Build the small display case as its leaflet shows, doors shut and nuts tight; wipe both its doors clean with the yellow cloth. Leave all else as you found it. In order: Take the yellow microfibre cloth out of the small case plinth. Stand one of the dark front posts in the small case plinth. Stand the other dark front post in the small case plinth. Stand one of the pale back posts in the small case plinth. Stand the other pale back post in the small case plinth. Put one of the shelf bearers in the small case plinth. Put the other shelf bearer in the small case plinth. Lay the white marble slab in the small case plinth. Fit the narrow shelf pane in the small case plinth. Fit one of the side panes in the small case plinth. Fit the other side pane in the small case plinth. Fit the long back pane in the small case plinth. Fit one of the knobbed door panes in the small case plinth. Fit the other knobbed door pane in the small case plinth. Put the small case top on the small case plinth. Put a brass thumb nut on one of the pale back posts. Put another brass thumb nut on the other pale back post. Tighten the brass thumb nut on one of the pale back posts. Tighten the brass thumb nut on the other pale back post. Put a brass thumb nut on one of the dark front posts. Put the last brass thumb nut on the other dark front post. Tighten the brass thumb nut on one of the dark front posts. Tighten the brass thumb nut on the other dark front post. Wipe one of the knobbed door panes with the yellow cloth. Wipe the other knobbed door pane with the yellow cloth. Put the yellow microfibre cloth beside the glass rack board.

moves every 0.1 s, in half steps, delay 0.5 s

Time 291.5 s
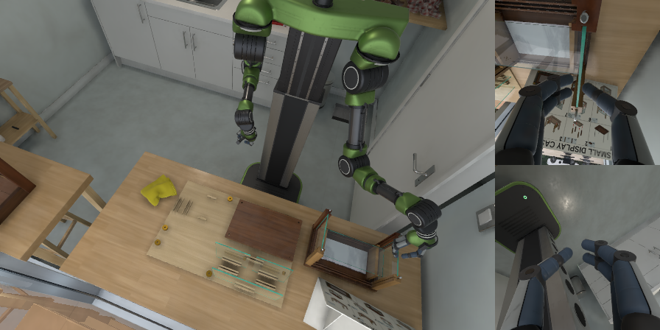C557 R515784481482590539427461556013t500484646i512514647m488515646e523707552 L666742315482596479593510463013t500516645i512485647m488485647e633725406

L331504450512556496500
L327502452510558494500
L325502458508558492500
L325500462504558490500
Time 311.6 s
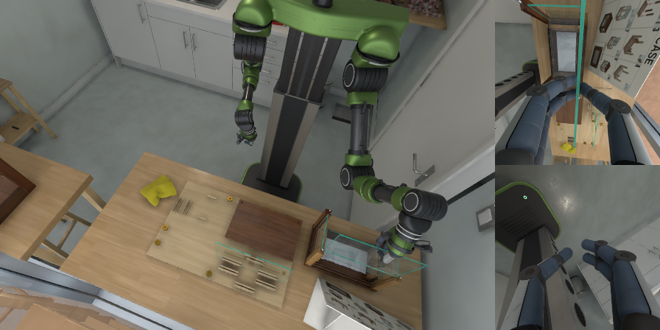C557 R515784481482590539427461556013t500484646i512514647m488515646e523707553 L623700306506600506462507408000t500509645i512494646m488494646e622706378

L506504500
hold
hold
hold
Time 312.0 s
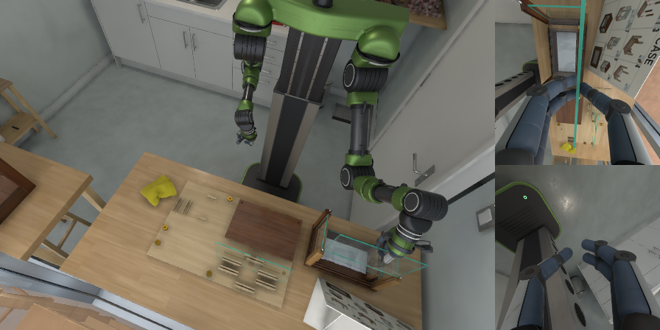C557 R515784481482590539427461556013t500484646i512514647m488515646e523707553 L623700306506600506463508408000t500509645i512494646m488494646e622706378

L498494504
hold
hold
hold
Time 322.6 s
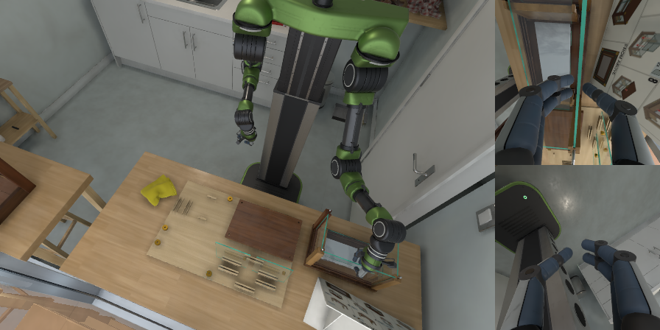C557 R515784481482590539427461556013t500484646i512514647m488515646e523707552 L625750306503600505464506407013t500516646i512486646m488486646e622724400

L496438502500502498500
L482436500498518492500
L464448497496538484500t500503500i500496500m500496500
L450466493495556476500
L442480491491566470500
L442492487489570468500
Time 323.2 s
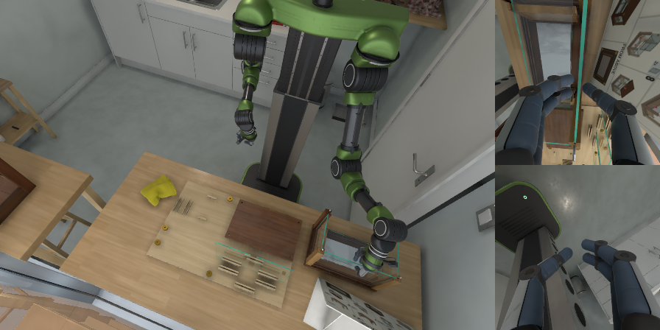C557 R515784481482590539427461556013t500484646i512514647m488515646e523707552 L625747306503600505463506407013t500516646i512486646m488486646e622723400

L444498487489570468500
L446502483489572466500
L446504483487572466500
L446504481487572466500
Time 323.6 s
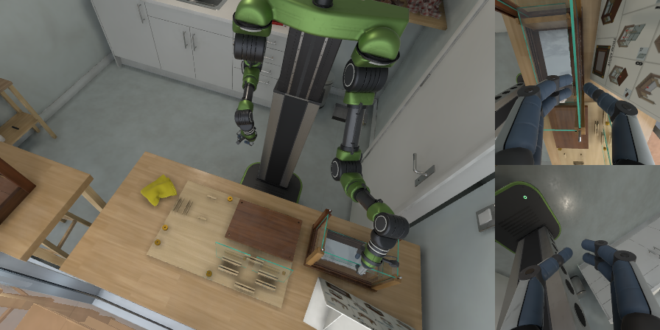C557 R515784481482590539427461556013t500484646i512514647m488515646e523707552 L621739305511599502449507414018t500518646i512483646m488483646e620721396

L446504481487572468500
L446502481487572468500
L444502481485572468500
L444502481485570466500
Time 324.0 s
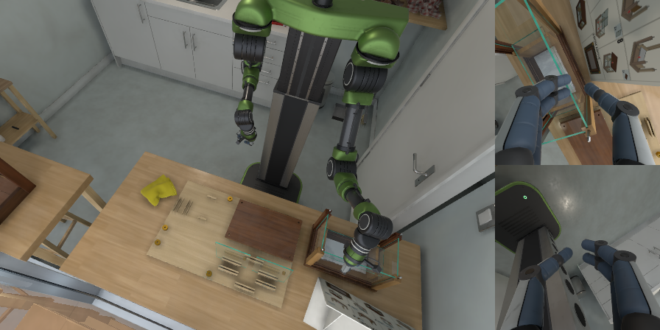C557 R515784481482590539427461556013t500484646i512514647m488515646e523707552 L612738302527596489422515439020t500519646i512482646m488482646e615721396

L444504481485570466500
L442504481485570466500
L442504483485572468500
L440502485485572468500
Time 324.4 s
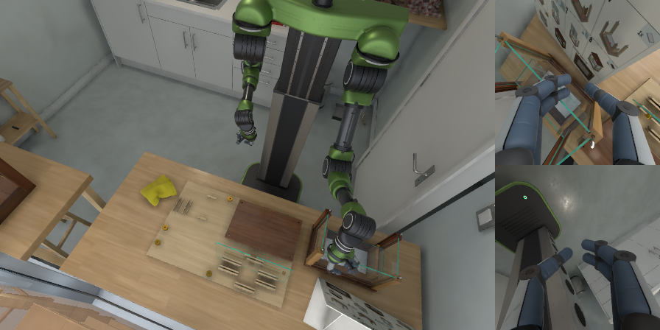C557 R515784481482590539427461556013t500484646i512514647m488515646e523707552 L604739298537588469408529473020t500519646i512482646m488482646e611722397

L442500487485572466500
L440500487485572466500
L440500489485572466500
L438498489485572466500
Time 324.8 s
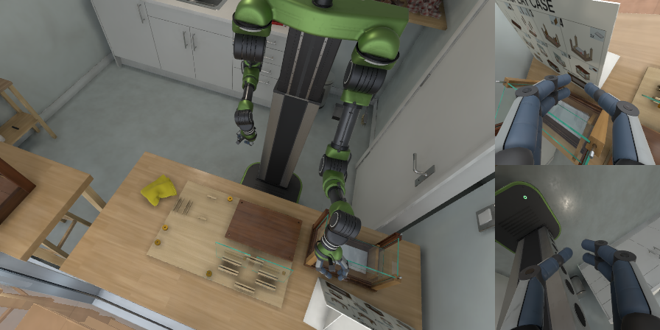C557 R515784481482590539427461556013t500484646i512514647m488515646e523707552 L595739294536577448411545506020t500519646i512482646m488482646e607722399

L438498493485572466500
L440496495485572466500
L438496497485570468500
L438496501485570468500
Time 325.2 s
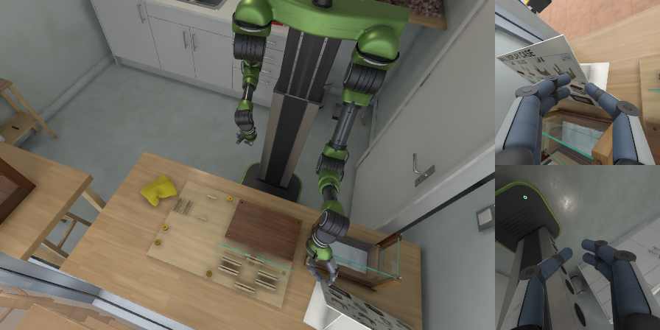C557 R515784481482590539427461556013t500484646i512514647m488515646e523707552 L585739291525566429430563534020t500519646i512482646m488482646e605723401

L438496503485570466500
L440496505485572466500
L442496507485568468500
L460498507489550476500
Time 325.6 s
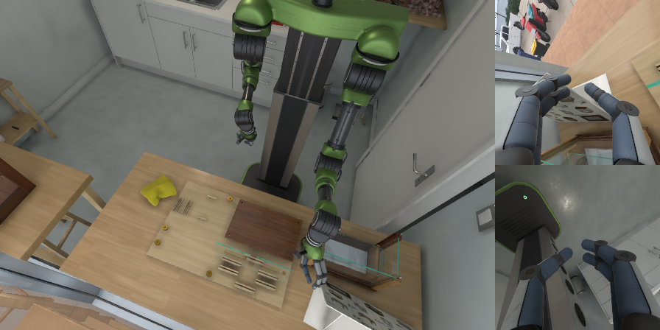C557 R515784481482590539427461556013t500484646i512514647m488515646e523707552 L574739288506557418461577551020t500519646i512482646m488482646e603723402

L478498506
hold
hold
hold
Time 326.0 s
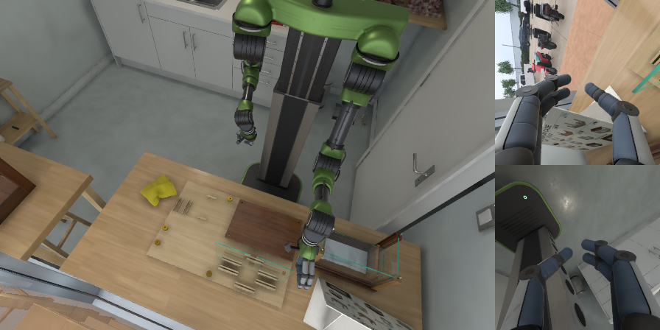C557 R515784481482590539427461556013t500484646i512514647m488515646e523707552 L564739288483551416497585552020t500519646i512482646m488482646e602723402

hold
hold
hold
L504498502
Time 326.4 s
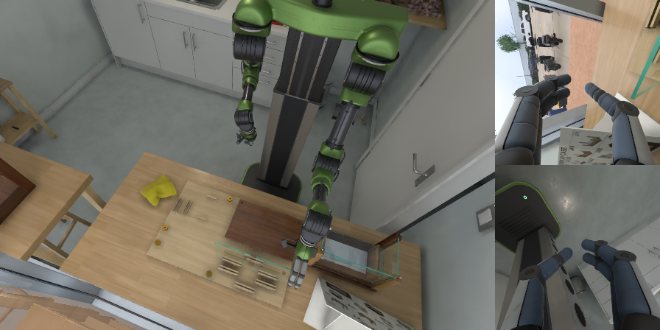C557 R515784481482590539427461556013t500484646i512514647m488515646e523707552 L558739288470550419517587547020t500519646i512482646m488482646e601723402

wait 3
L482496506496522490500
L464494509490546478500
L450492515487564470500
L446494519487570466500
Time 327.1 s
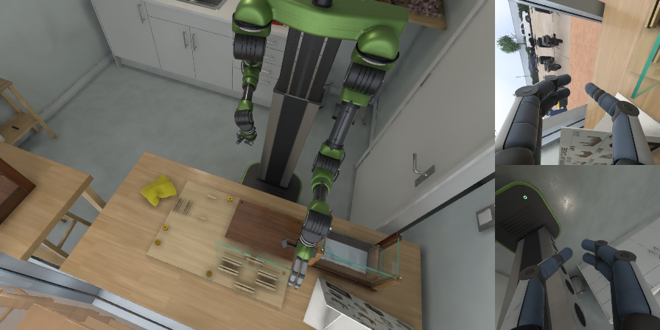C557 R515784481482590539427461556013t500484646i512514647m488515646e523707552 L558739288470550419518587547020t500519646i512482646m488482646e601723402

L446496521487570464500
L446496523485570464500
L447496525485570464500
L449496527485570464500
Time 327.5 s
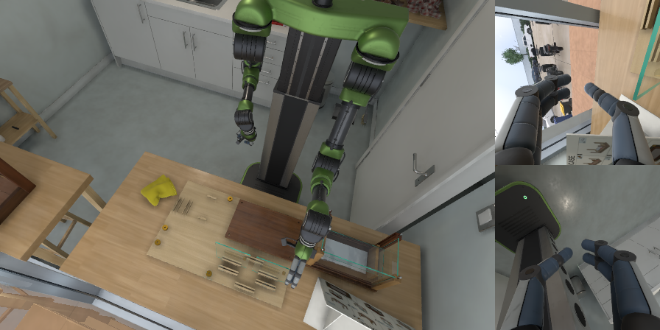C557 R515784481482590539427461556013t500484646i512514647m488515646e523707552 L555738289462550422530586541020t500519646i512482646m488482646e600723402

L451496529487570464500
L453496529487570464500
L455496529485570464500
L455496531485570464500
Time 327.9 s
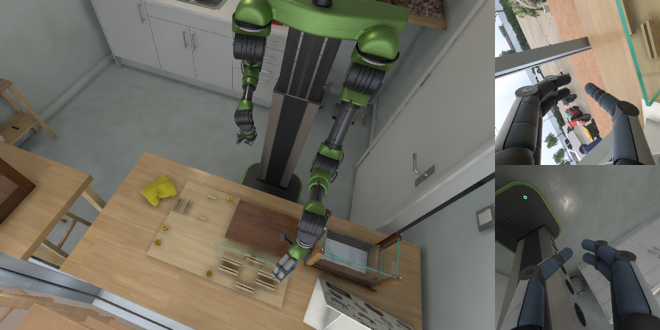C557 R515784481482590539427461556013t500484646i512514647m488515646e523707552 L545738292444554437558580517020t500519646i512482646m488482646e598721400

L457492531485570464500
L459492533485570462500
L459492535485570462500
L461492533485570462500
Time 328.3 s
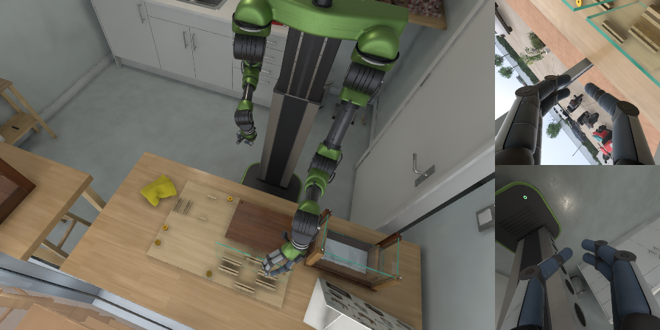C557 R515784481482590539427461556013t500484646i512514647m488515646e523707552 L537738297435563457574566485020t500519646i512482646m488482646e595719398

L461492533485570464500
L461492533485568464500
L461490533483568464500
L461490533483568462500
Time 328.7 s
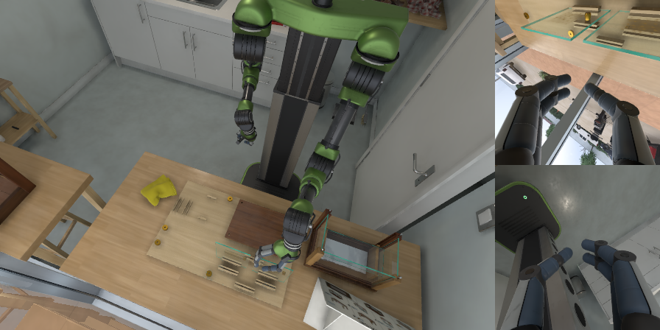C557 R515784481482590539427461556013t500484646i512514647m488515646e523707552 L530737302436574477573548451020t500519646i512482646m488482646e591716396

L463488533483570462500
L463488531483570462500
L459488531483568462500
L457490531483568464500
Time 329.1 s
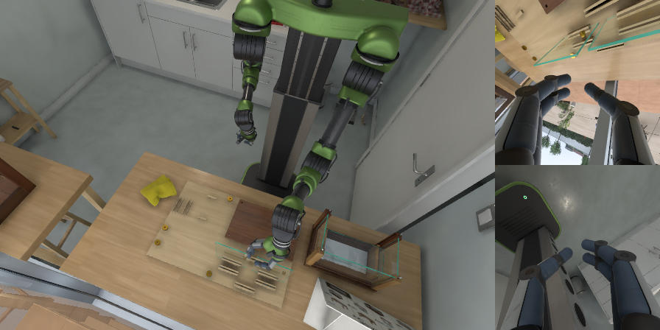C557 R515784481482590539427461556013t500484646i512514647m488515646e523707552 L523737307447585494556529422020t500519646i512482646m488482646e586713394

L453490531481568464500
L451492531481568464500
L449500531481564468500
L449510527481558472500
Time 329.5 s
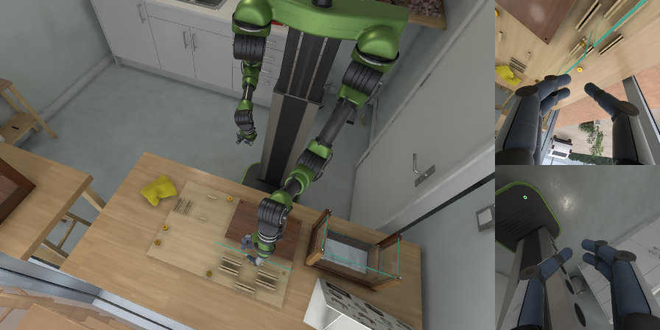C557 R515784481482590539427461556013t500484646i512514647m488515646e523707553 L517735312466594502526512404020t500519646i512482646m488482646e580710394

L464528519486540482500
L480542510492522490500
L494536504
L500522502
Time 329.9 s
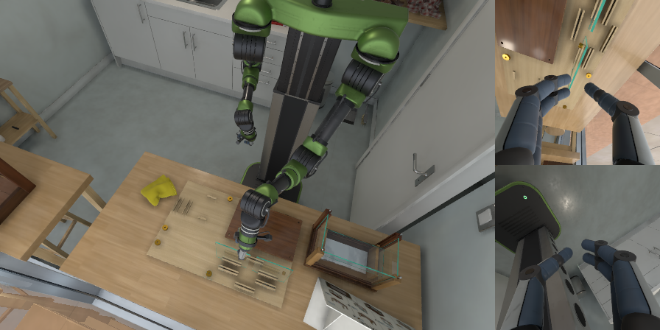C557 R515784481482590539427461556013t500484646i512514647m488515646e523707553 L510734317488599502489500401020t500519646i512482646m488482646e573707395

hold
hold
hold
hold
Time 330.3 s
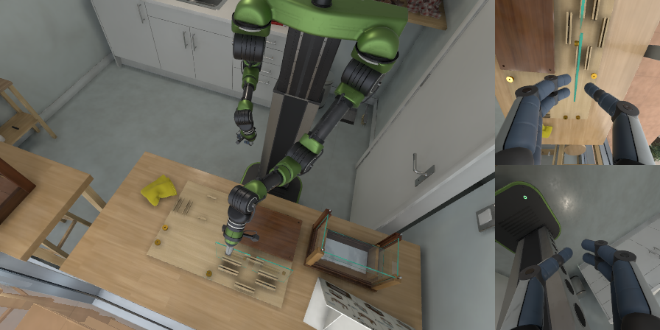C557 R515784481482590539427461556013t500484646i512514647m488515646e523707553 L504739320499600496468496406020t500519646i512482646m488482646e569706398

L502508500
L504520498
L504534498
L504544498
L502552498
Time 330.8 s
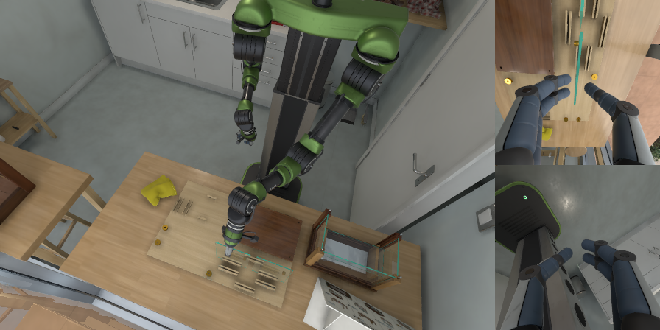C557 R515784481482590539427461556013t500484646i512514647m488515646e523707552 L504741320498600496467496406020t500519646i512482646m488482646e569706398

L502558498
L502560498
L502562498
L502560498
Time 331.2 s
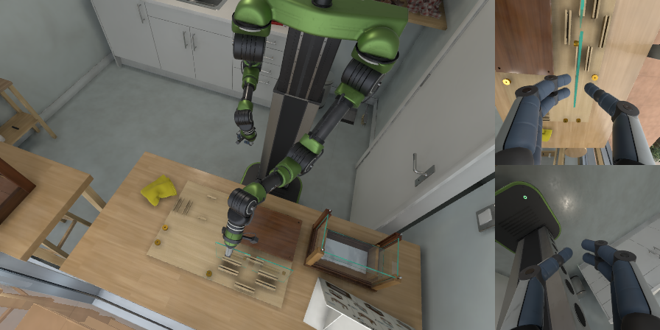C557 R515784481482590539427461556013t500484646i512514647m488515646e523707552 L504743319498600496467496406020t500519646i512482646m488482646e570707398

L502556500
L502548500
L502538500
L502524500
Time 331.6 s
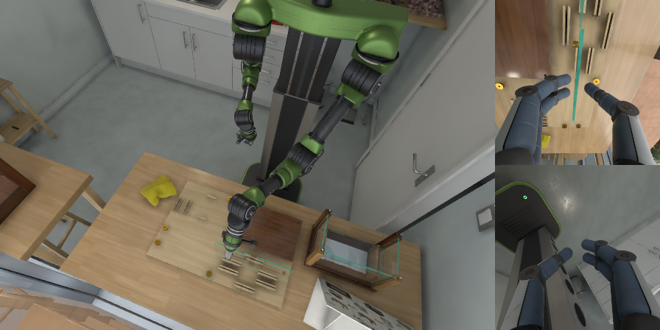C557 R515784481482590539427461556013t500484646i512514647m488515646e523707552 L504752319499600496467496406020t500519646i512482646m488482646e571708399

hold
hold
Lt500495500i500504500m500504500
Lt500494500m500505500
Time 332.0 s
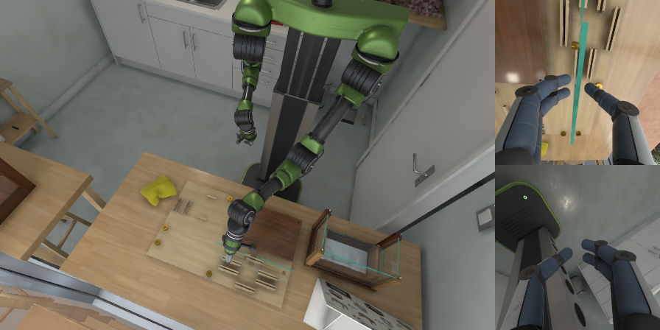C557 R515784481482590539427461556013t500484646i512514647m488515646e523707552 L504762318499600496467496406020t500519646i512482646m488482646e571708399

Lt500494500i500504500
L502498502t500494500i500505500m500505500
Lt500494500m500505500
Lt500494500i500505500m500505500
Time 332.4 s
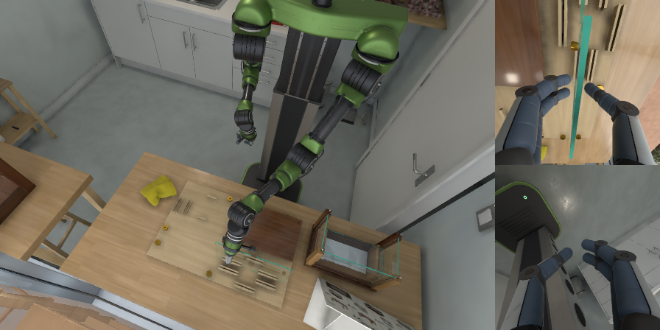C557 R515784481482590539427461556013t500484646i512514647m488515646e523707552 L504765318498600496467496406020t500519646i512482646m488482646e571708399

Lt500495500i500505500m500505500
Lt500499500i500505500m500501500
Lt500493497i500504498m500505498
Lt500483490i500511494m500512494
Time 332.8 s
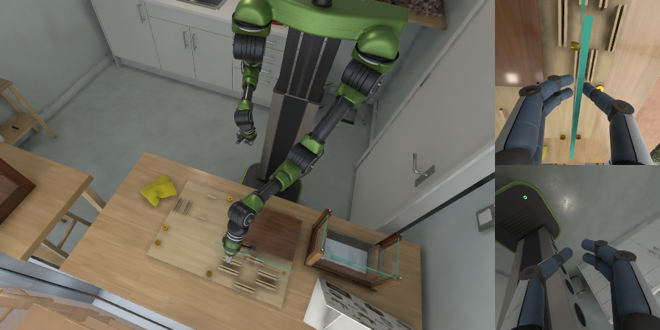C557 R515784481482590539427461556013t500484646i512514647m488515646e523707552 L504765318498600496467496406008t500512646i512487646m488487647e571708399

Lt500474484i500518490m500520490
Lt500473483i500520489m500521489
hold
Lt500475484m500521489
hold
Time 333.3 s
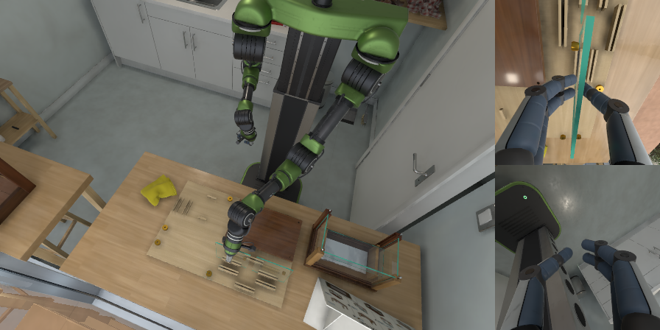C557 R515784481482590539427461556013t500484646i512514647m488515646e523707552 L504765318498600496467496406001t500509646i512491647m488490647e571708399

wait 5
L502494500
hold
hold
hold
R502496484494490498500t500496500i500504500m500504500 L502494500510502496500
R505492466486478496500t500495500i500506500m500506500 L502488498520502492500
R507488440478460492500i500505500m500505500 L502466498520500492500
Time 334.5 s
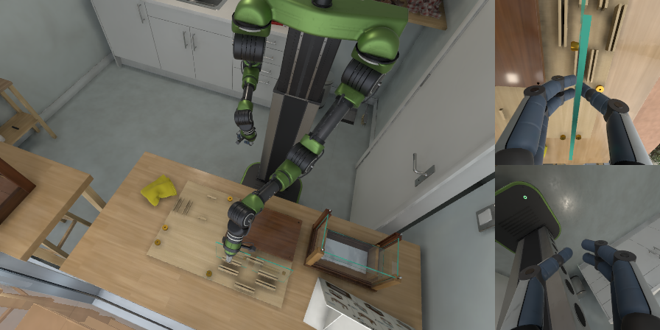C557 R515784481482590539427461556013t500484646i512514647m488515646e523707553 L504765318498600496467496406000t500506645i512491646m488491646e571708399

R510484422470448489500 L500440498516500496500
R512480406464440489500 L498418506512498504500
R516474402460436489500 L494402512514496516500
R520470398458434491500 L500398518521492532500
R522468398458434493500 L510400520531488547500
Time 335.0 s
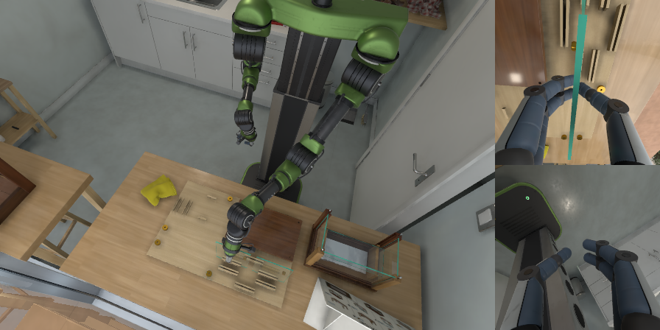C557 R515784479482591536424463554019t500481646i512517646m488517646e522707552 L504765318500600501467501406000t500506645i512491646m488491646e570705397

R522466396456434495500 L530406517537486559500
R522464396454436497500 L550410515539486563500t500476485i500521489m500522488
R522462396454436501500 L570412515539488567500
R522460400452436503500 L582408520539490569500
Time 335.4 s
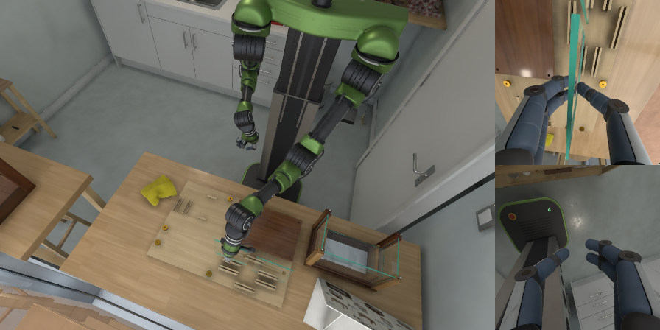C557 R516781465480597513409476533024t500479646i512520647m488520646e520711549 L503754318499600509467508406000t500506644i512491646m488491646e568702394

R524458404452436507500 L591400526537494571500
R524456408452438509500 L599392534533496571500
R524454412452438511500 L609384542529498571500
R524452414452438511500 L615380550525500571500
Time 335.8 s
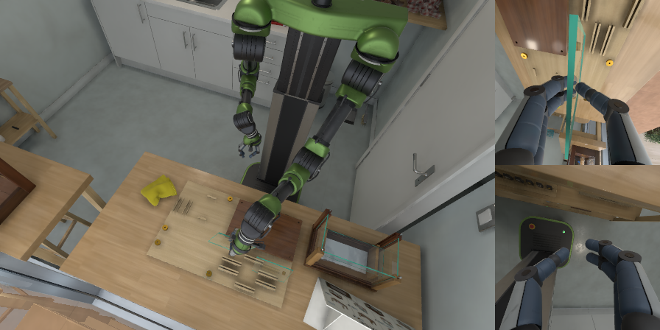C557 R520776447484597483401484502024t500479646i512520647m488520646e519716543 L505739322470592524471515406000t500506644i512491646m488491646e577707392

R524450418452438513500 L621376557521502568500
R526450425452440515500 L623376561517504566500
R526448427450440517500 L625378565511504562500
R527448431450440517500 L625382569507504558500
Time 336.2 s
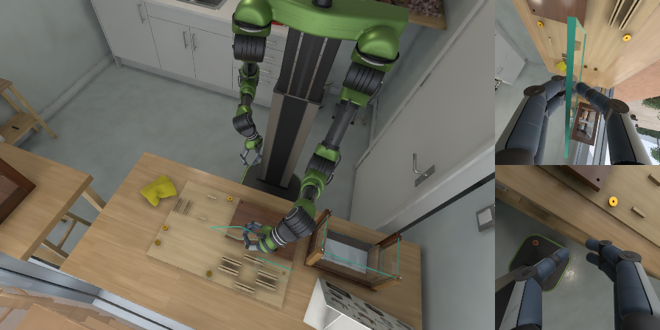C557 R523769430493588454406479472024t500479646i512520647m488520646e519720537 L518724325437568537468521408000t500506644i512491646m488491646e592715393

R525446435450440519500 L619388570503504552500
R525444439450442519500 L609398568499504546500
R523442440448444521500 L589416558499502536500
R521444446450448519500 L567438545499502528500t500477486
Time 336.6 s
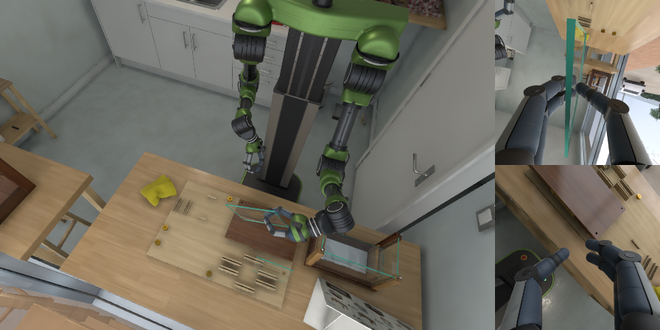C557 R528761416508573432422462450024t500479646i512520647m488520646e519724531 L535704334417536543461518410000t500506644i512491646m488491646e606722399

R515458462464462515500 L539462529500502518500
hold
hold
L502494504
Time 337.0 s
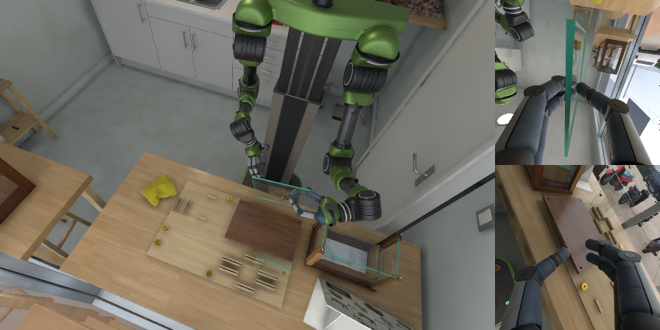C557 R533752404527553420445440442024t500479646i512520647m488520646e519728523 L554685345411511545456507411000t500506644i512491646m488491646e615727407

hold
hold
hold
hold
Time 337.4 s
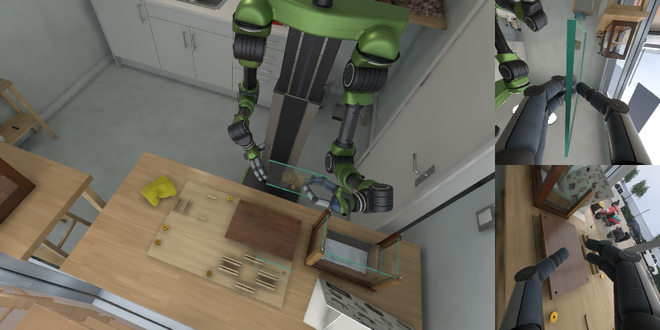C557 R536745397543538418464424446024t500479646i512520647m488520646e519731516 L563677350411501545455500411000t500506644i512491646m488491646e619728410

L498500504
R498498504
hold
hold
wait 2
